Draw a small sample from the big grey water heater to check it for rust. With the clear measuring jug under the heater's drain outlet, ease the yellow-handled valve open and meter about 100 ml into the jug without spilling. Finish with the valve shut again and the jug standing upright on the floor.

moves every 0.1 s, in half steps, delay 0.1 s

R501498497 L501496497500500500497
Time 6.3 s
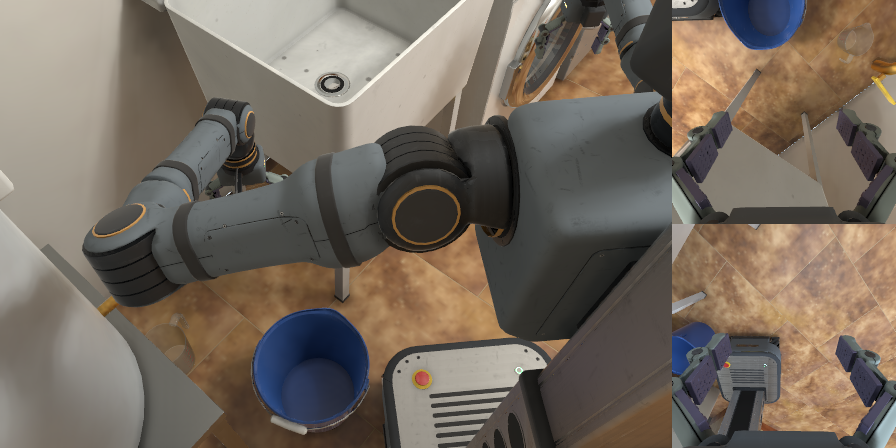C558 R612702479500600500600500508106e619652398 L454715396500600500400500492106e444628321

L495494499498502504500
L486494499492506507491
L475492500486514512500
R502498499 L465490504480518518493
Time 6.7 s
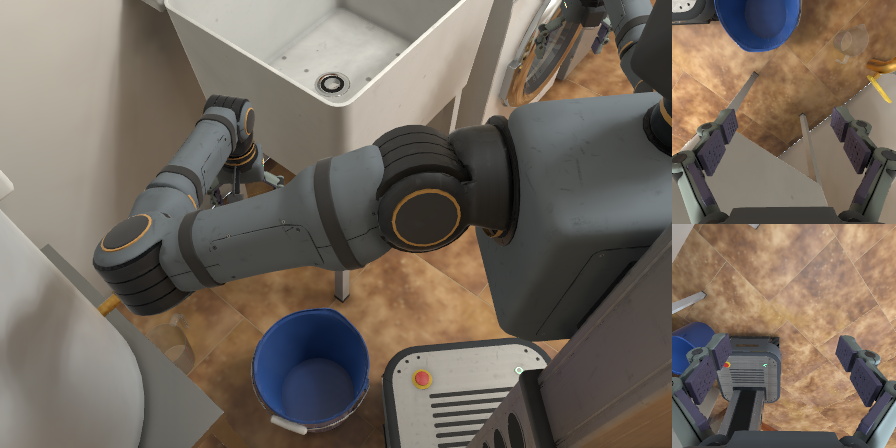C558 R612702478500600500600500508106e619652398 L452715397498600497400498494097e445632321

L460486507476522523500
L457486509474524524491
L454486508473526525500
L454486508474526527491
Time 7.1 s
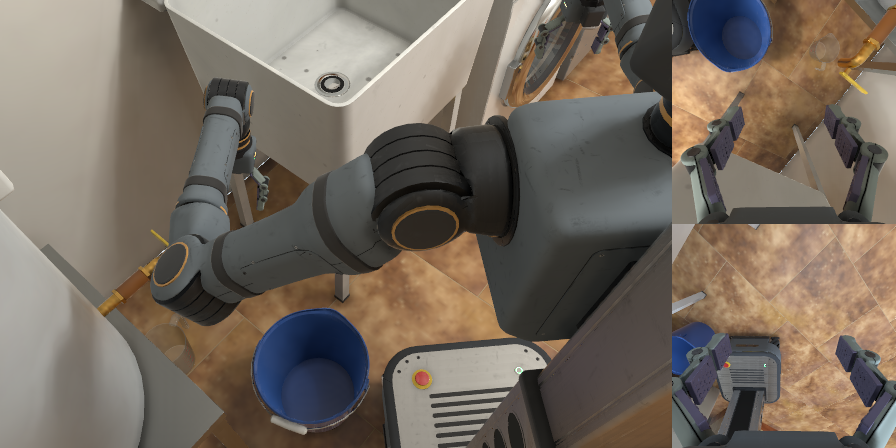C558 R612702479500600500600500508106e619652398 L444713398484598484402486510083e454651325

L454484508472526528500
L454484508472524528491
L452484509472524528500
L452484509474526527492
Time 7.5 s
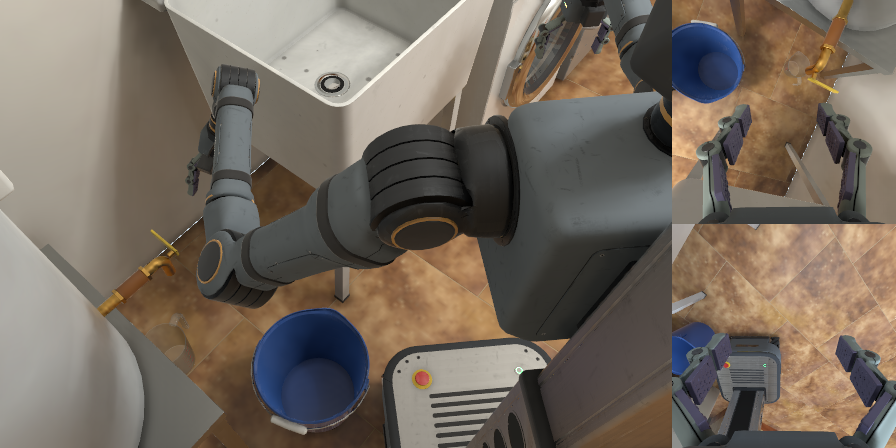C558 R612702479500600500600500508106e619652398 L435711400466590472408474528070e463662334

L452484509474526527500
L452484509474526527493
L453484511474526527500
L453482511474526527494
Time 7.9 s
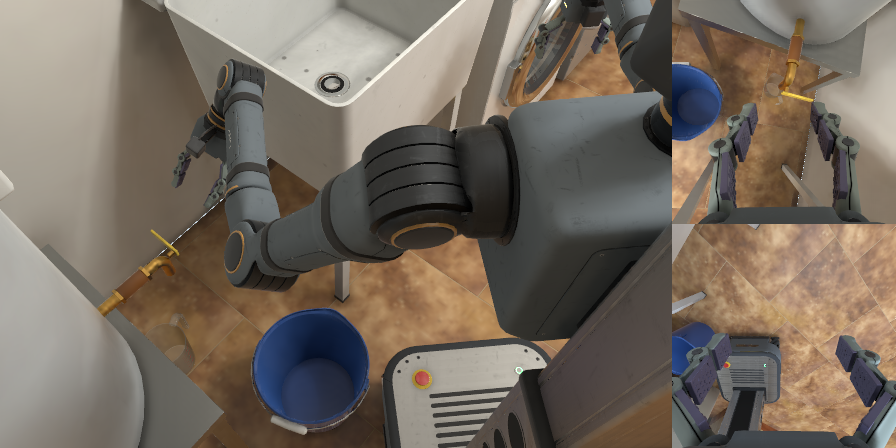C558 R612702479500600500600500508106e619652398 L427709402451580466416468545058e470667342

L456482511474524524500
L461484508478522522500
L467488507480518518500
L475490505486514515500
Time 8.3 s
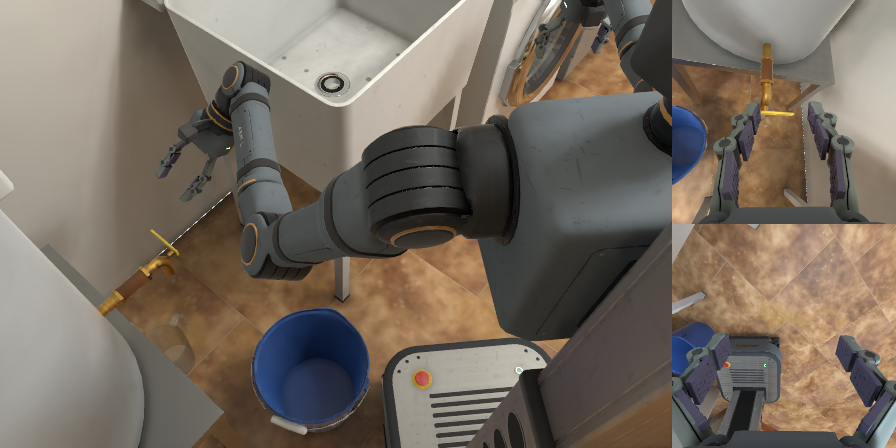C558 R612702479500600500600500508106e619652398 L418706405434565462430466563052e474669346

L485492502492510509500
L494494501497506506497
hold
hold
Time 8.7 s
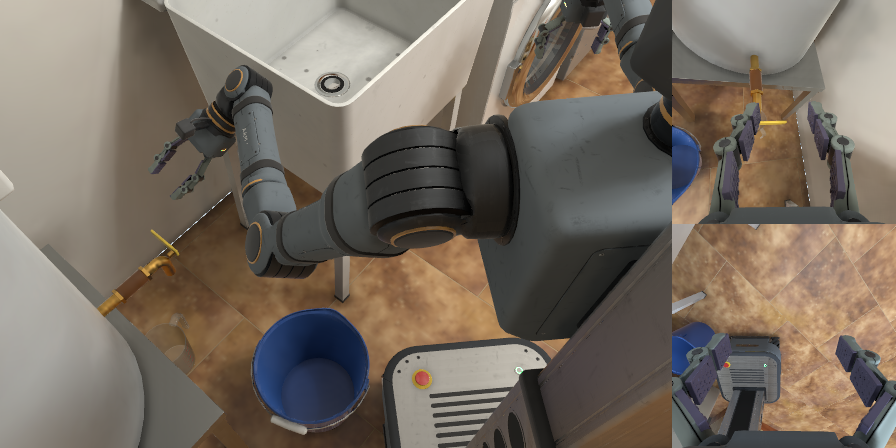C558 R612702479500600500600500508106e619652398 L416705405429559463436466568052e476669347

hold
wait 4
L502496496
L501494495
hold
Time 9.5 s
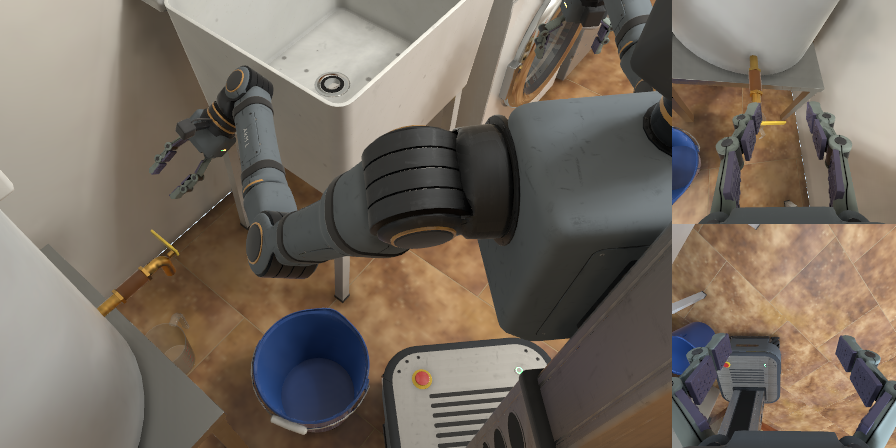C558 R612702479500600500600500508106e619652398 L416705405428559463436465569049e476670347

hold
hold
L502498499
R502504496 L502504499
R502514496e501512502 L502512499e503516505
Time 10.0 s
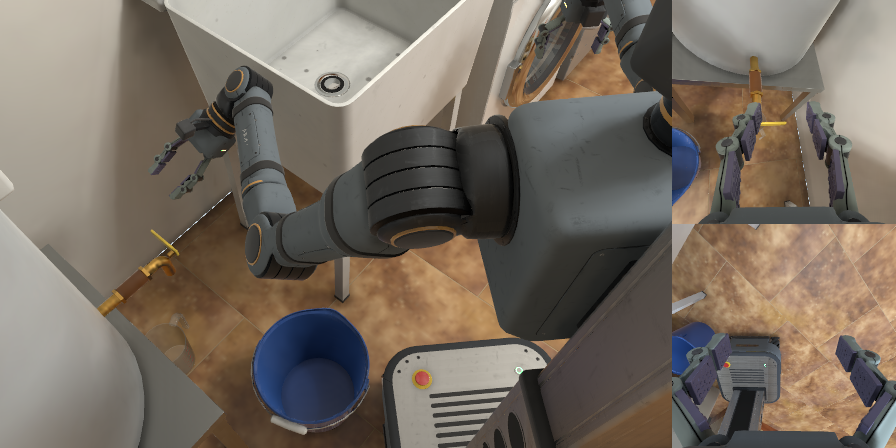C558 R612702479500600500600500508106e619652398 L416705405428559463436465569049e476670347

R502526496e499526503 L503524498e502528503
R501536497e499538503 L503534498e499542503
R502544499e499542503 L502544499e502546503
R502554499e499544503 L501554497e503550505
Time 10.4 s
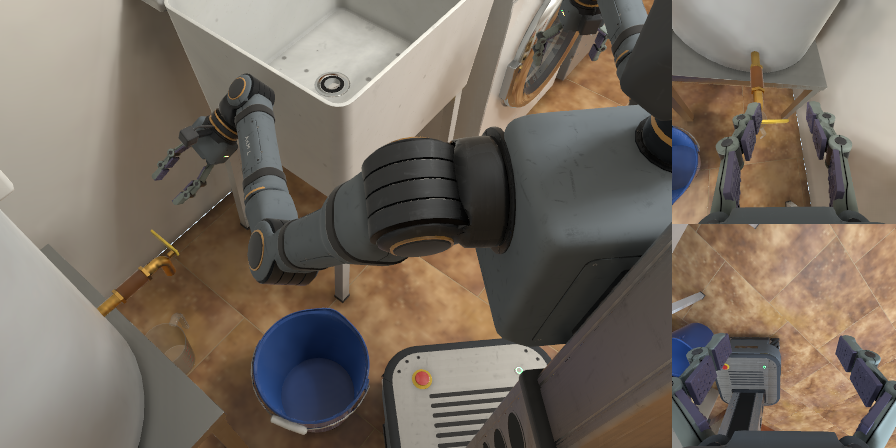C558 R612707478500600500600500508106e619656398 L416710405428559463436465569049e476674347

R502558499e499546503 L501558497e506550506
R501554497e499546503 L502552499e503550505
R501548497e499546503 L502548499e503550505
R501546497e499546503 L502544499e500548504
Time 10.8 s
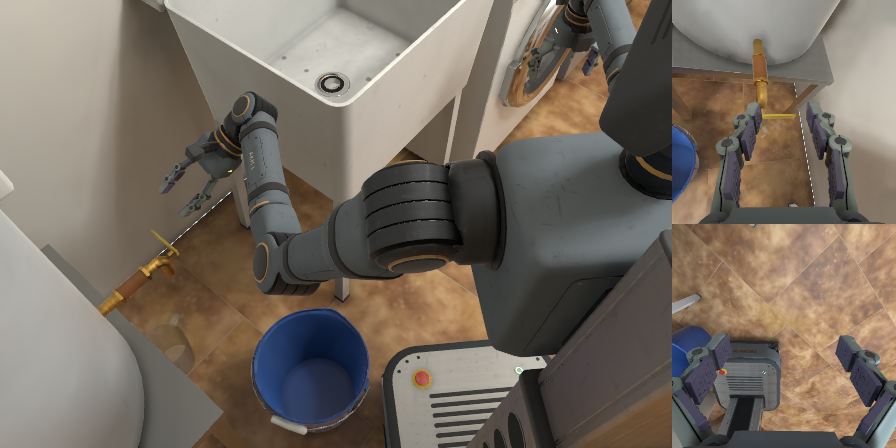C558 R612717479500600500600500508106e619665398 L416720405428559463436465569049e476683347

R501548497e499546503 L501546497e502548503
R502546499e499544503 L502544499e502548503
R502548499e499546503 L502546499e502548503
R502548499e501546502 L502548499e502550503
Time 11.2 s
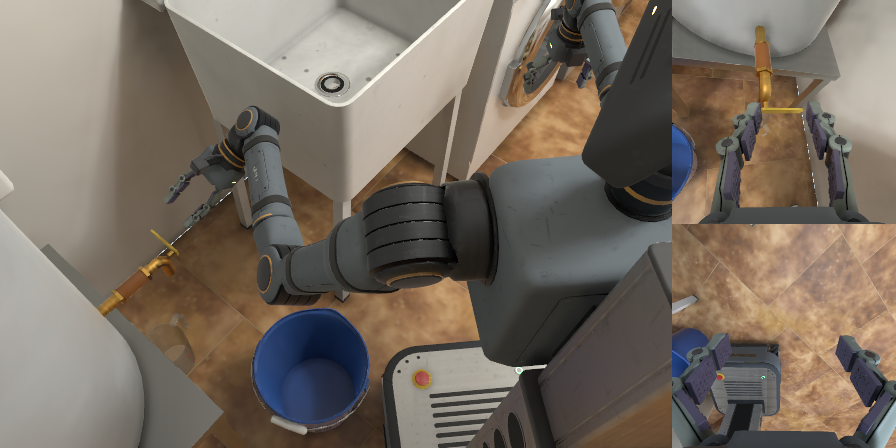C558 R612727479500600500600500508106e619674398 L416730405428559463436465569049e476692347

R501546497e501548502 L501546497e502550503
R501546497e501548502 L501548497e502550503
R501548497e501546502 L502548499e502550503
R501548497e499546503 L502546499e502548503
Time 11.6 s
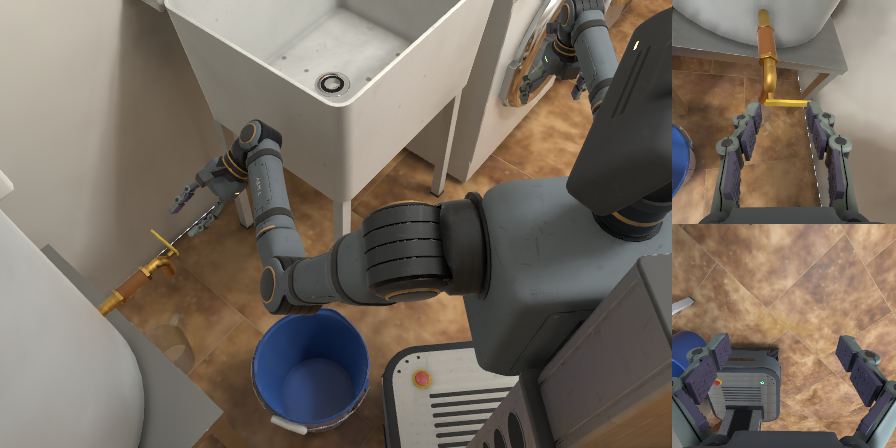C558 R612736479500600500600500508106e619683398 L416739405428559463436465569049e476701347

R502546499e499544503 L502544499e500548504
R502544499e501546502 L502544499e499548503
R502548499e501546502 L501546497e502550503
R501548497e501548502 L501548497e502550503
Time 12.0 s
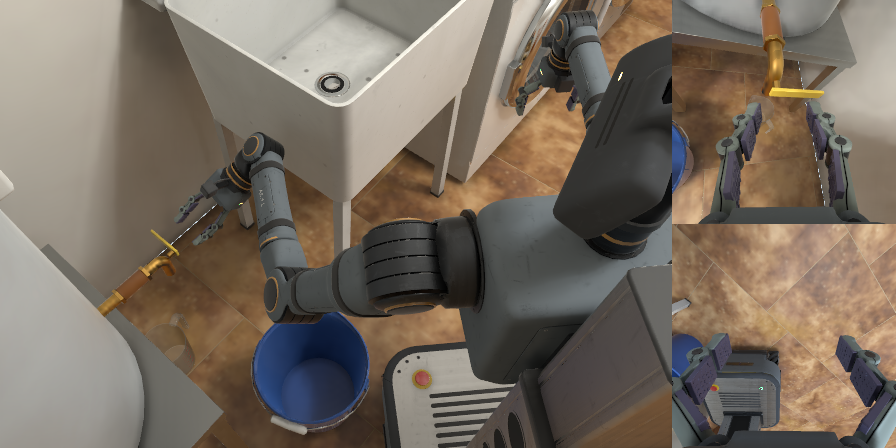C558 R612745479500600500600500508106e619692398 L416748405428559463436465569049e476710347

R501548497e501546502 L502546499e502548503
R501546497e501546502 L502546499e502548503
R502546499e501544502 L502544499e500548504
R502542499e499546503 L502542499e499548503
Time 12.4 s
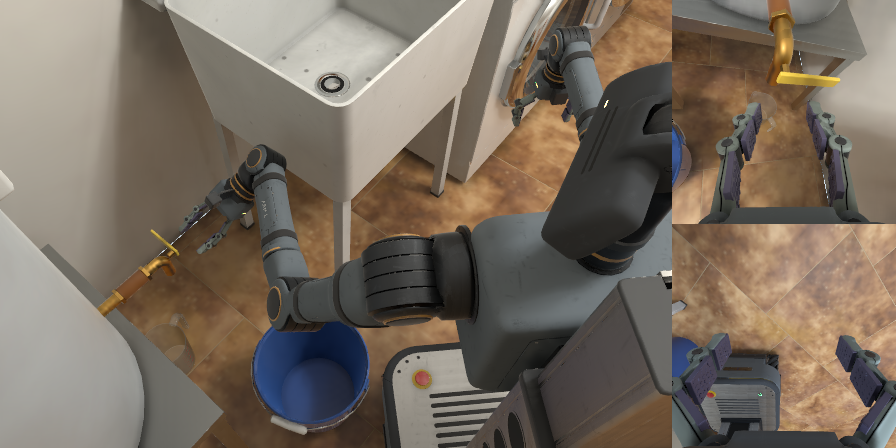C558 R612754478500600500600500508106e619701398 L416757405428559463436465569049e477719347

R502536499e499546503 L500534500e497548502
R502526499e499536503 L499526498e497538502
R501514497e499520503 L501514497e499522503
hold
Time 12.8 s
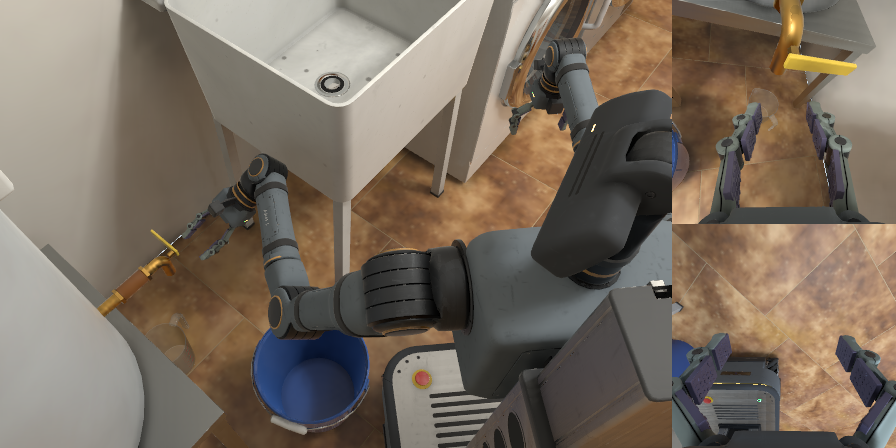C558 R612760479500600500600500508106e619710398 L416764405428559463436465569049e476728347

hold
L502498499
hold
R502500499
hold
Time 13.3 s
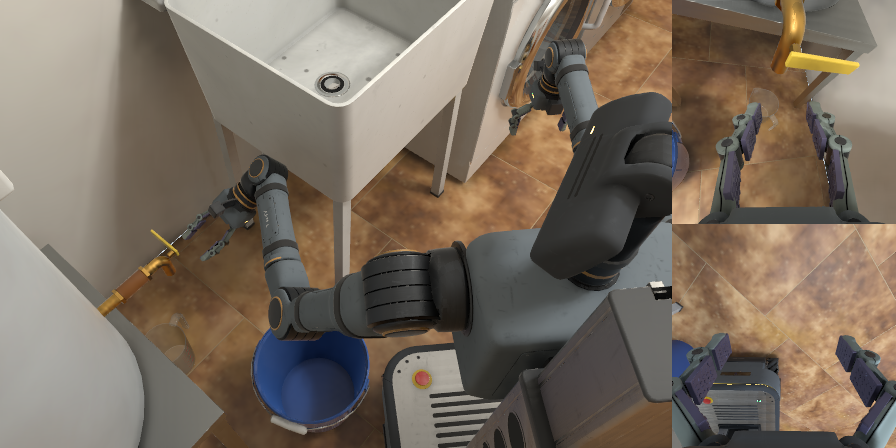C558 R612761478500600500600500508106e619711398 L416764405428559463436465569049e476728347

R502502499 L502500499
R502508499e501508502 L502508499e502510503
R501518497e501518502 L502518499e502520503
R501530497e501532502 L502530499e499532503
R501540497e501540502 L499538498e501542502
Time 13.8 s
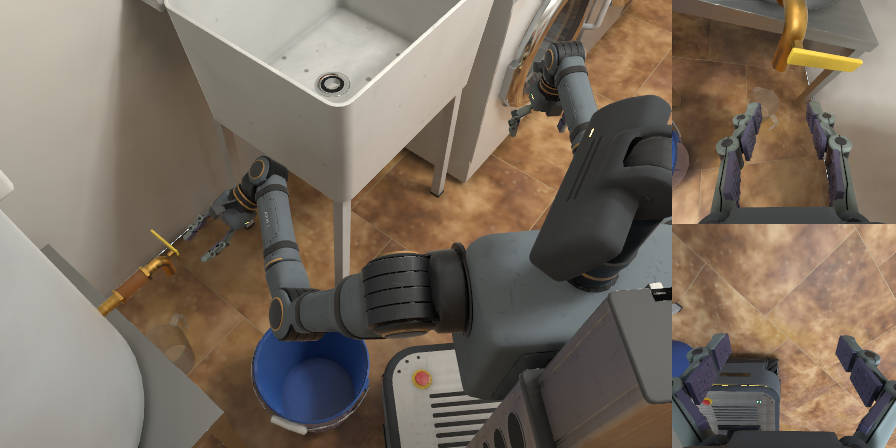C558 R612762478500600500600500508106e619712398 L416766405428559463436465569049e476730347

R502550499e501546502 L499550498e502548503
R502560499e501548502 L499558498e505552504
R502558499e501548502 L502558499e505552504
R501552497e500548500 L502552499e504550502
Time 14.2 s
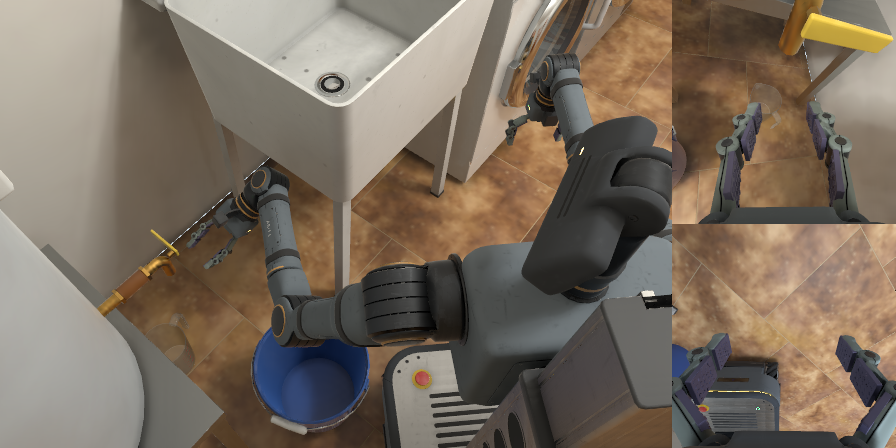C558 R612771478500600500600500508106e619721398 L416775405428559463436465569049e476738347

R501544497e499546503 L502544499e501548502
R499544498e499546503 L502542499e501548502
R500548500e499546503 L502546499e501550502
R500550500e499548503 L502548499e502550503
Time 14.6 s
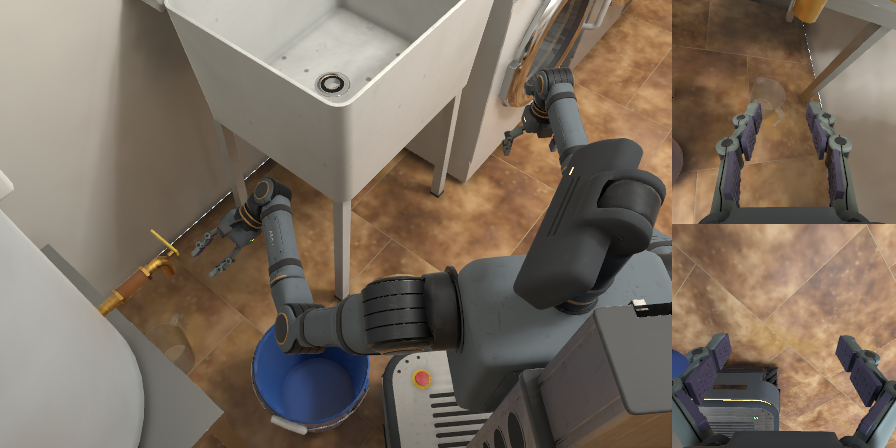C558 R612781478500600500600500508106e619730398 L416784405428559463436465569049e476747347

R502548499e501548502 L500546500e501550502
R502548499e501548502 L500546500e501550502
R502548499e501548502 L500548500e501550502
R501550497e501548502 L502550499e501550502
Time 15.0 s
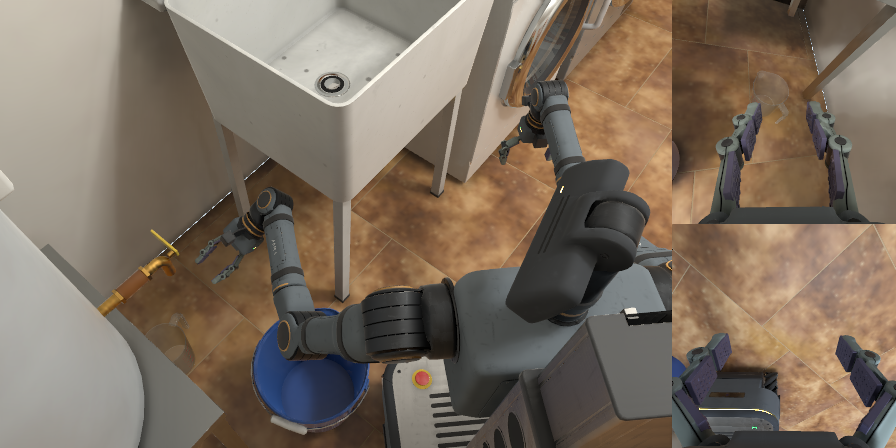C558 R612789478500600500600500508106e619739398 L416792405428559463436465569049e476757347

R501546497e500548500 L502546499e501548502
R501546497e500546500 L501546497e501548502
R500546500e501546502 L501546497e501548502
R500548500e499546503 L499546498e501548502
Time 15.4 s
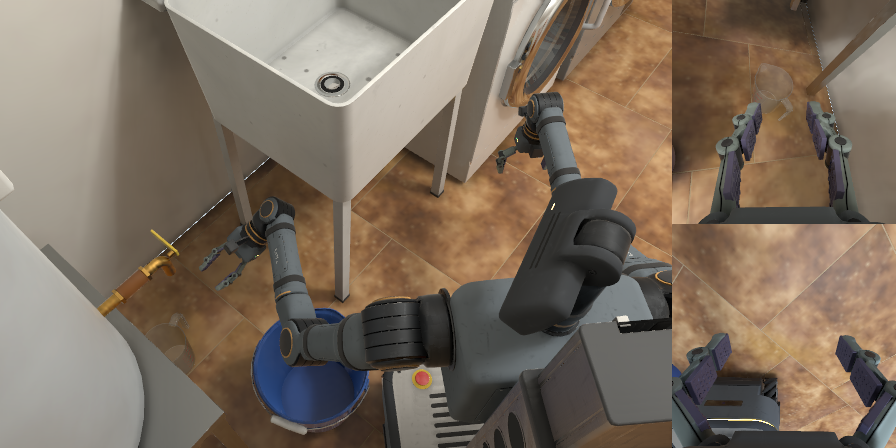C558 R612799478500600500600500508106e619748398 L416803405428559463436465569049e477766347

R500548500e501546502 L500546500e501550502
R502546499e501548502 L500546500e501550502
R502548499e500550500 L502546499e501550502
R502548499e500550500 L502546499e501550502
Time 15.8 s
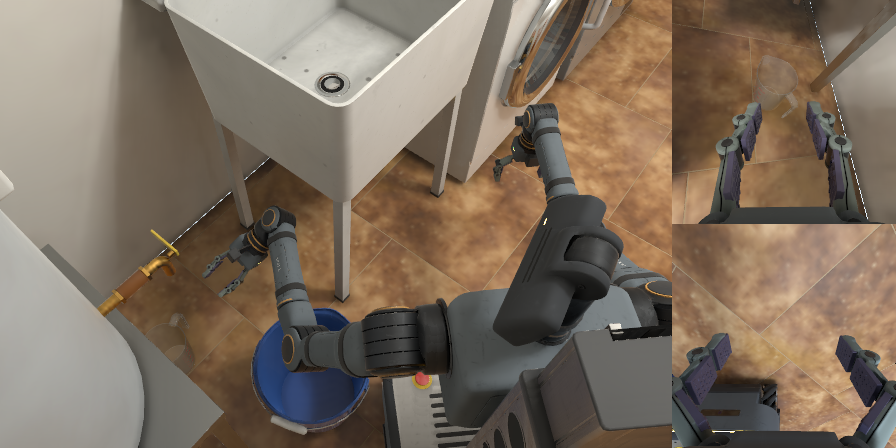C558 R612807478500600500600500508106e619757398 L416810405428559463436465569049e476775347

R501546497e500548500 L502544499e501550502
R501540497e501546502 L500540500e498548501
R499530498e499542503 L500530500e497542502
R500518500e499526503 L500518500e498528501
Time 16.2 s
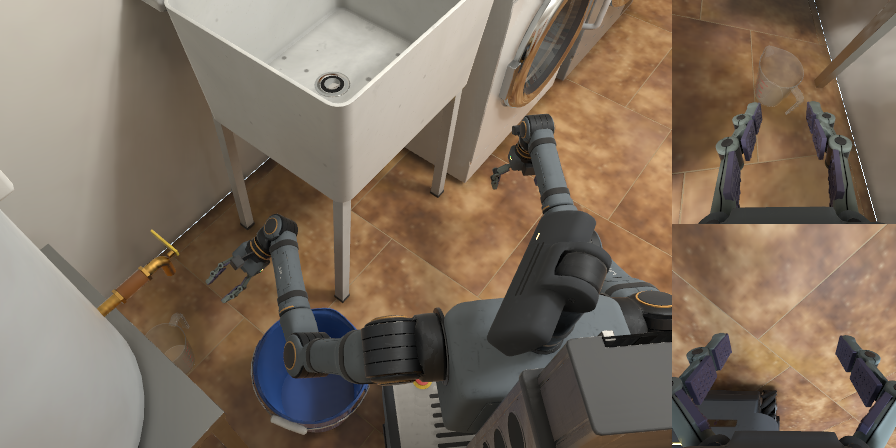C558 R612817478500600500600500508106e619766398 L416820405428559463436465569049e476784347

hold
hold
hold
hold
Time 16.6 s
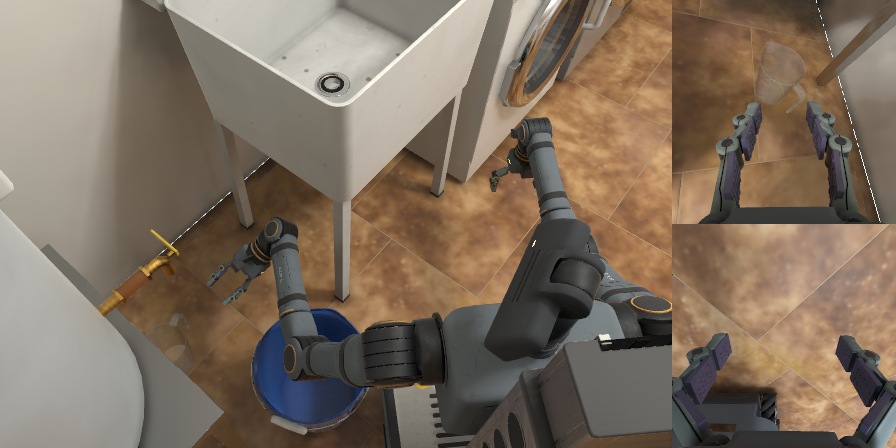C558 R612819478500600500600500508106e619770398 L416823405428559463436465569049e476787347

hold
L490506487500502496500
L476514474498504492500
L457526458495508487500
L443534445495510482500
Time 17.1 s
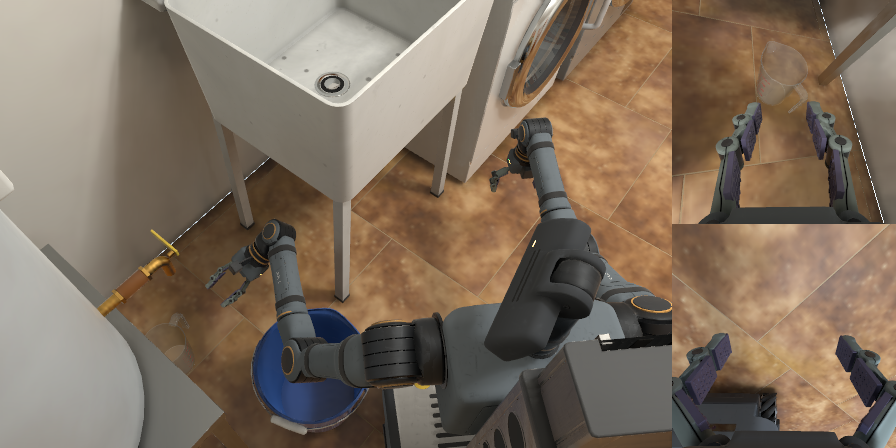C558 R612819478500600500600500508106e619769398 L414824403429560463436467569049e474787345

L436540435493512479500
L431544431493512479500
L430544430493512479500
L429544428494512478500
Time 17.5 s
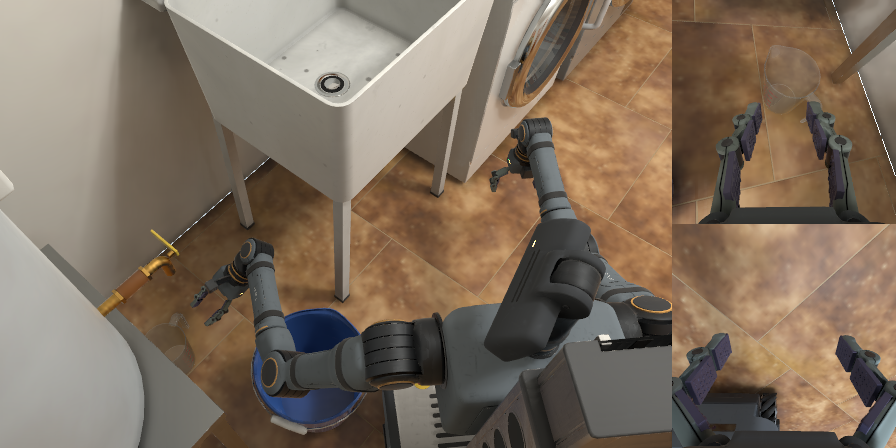C558 R612819478500600500600500508106e619769398 L404830394433566465437476574049e465781336

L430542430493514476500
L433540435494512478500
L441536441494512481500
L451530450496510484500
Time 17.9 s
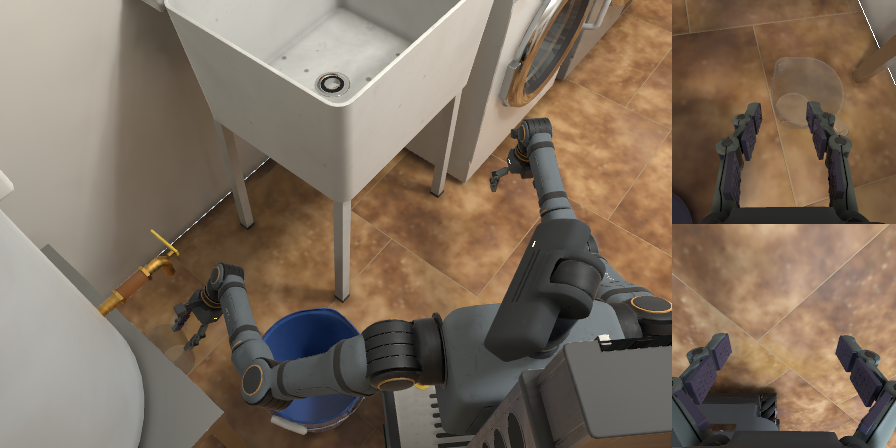C558 R612819478500600500600500508106e619769398 L390840380441574466442490581049e457774330

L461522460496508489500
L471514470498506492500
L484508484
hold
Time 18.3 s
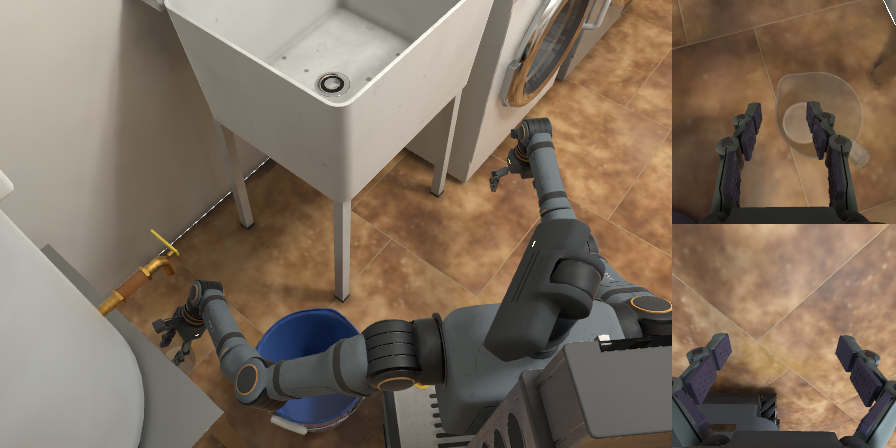C558 R612819478500600500600500508106e619769398 L382845372446577467445498584049e455771329

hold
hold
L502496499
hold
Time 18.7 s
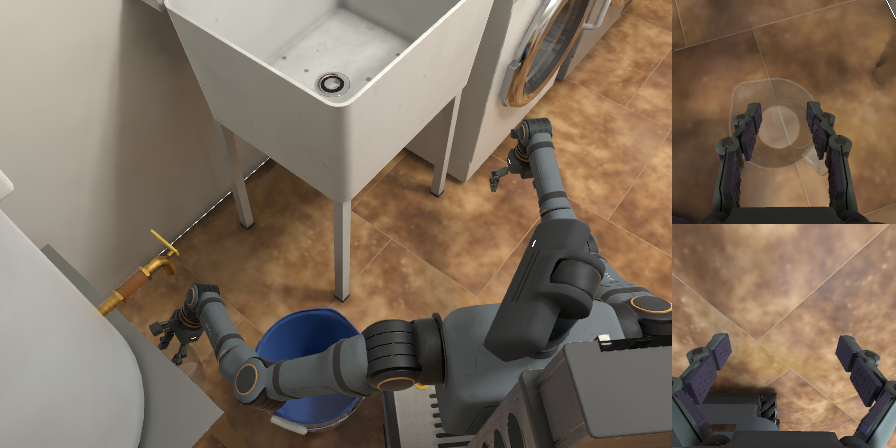C558 R612819478500600500600500508106e619769398 L381846371446578467446498584049e455771329

hold
L505496497502492499500
L512496493503484498500
L520498491505474497500
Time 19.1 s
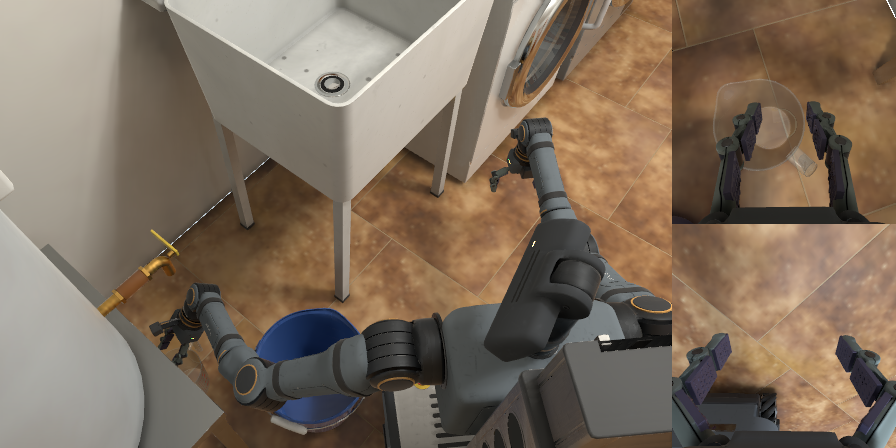C558 R612819478500600500600500508106e619769398 L381846371447578467445498584049e455771329

L525498488505468497500
L529498486505462497500
L531496485507460496500
L531496485507460496500
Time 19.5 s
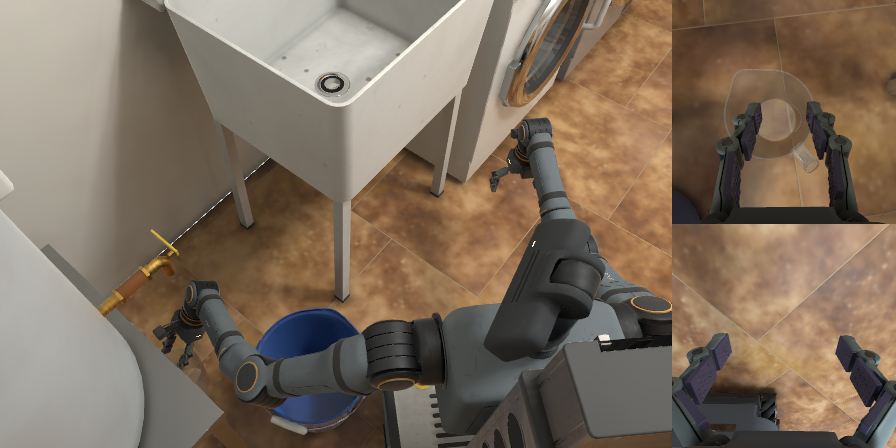C558 R612819478500600500600500508106e619769398 L384846370454580461433497574049e456771331

L531494485507460496500
L531496485506460494500
L531496485506460494500
L531496485506460494500
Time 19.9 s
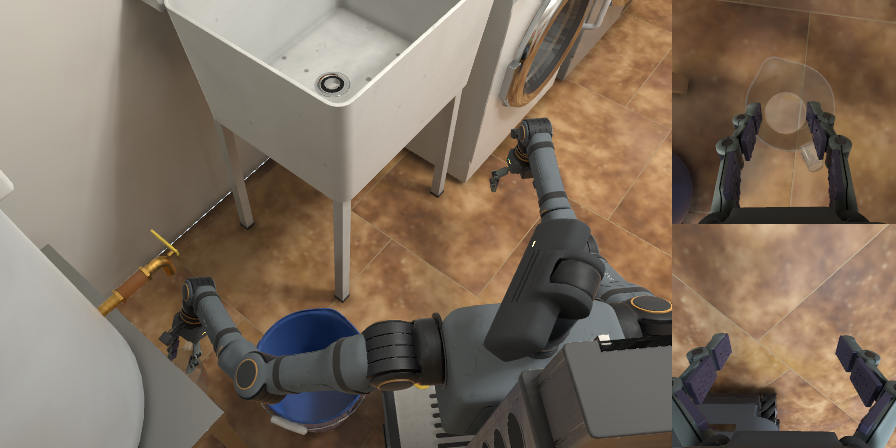C558 R612819478500600500600500508106e619769398 L390846367468583454415496552049e455771332

L531498485505460497500
L530508483505462497500
L527522482505466497500
L519542485505476497500
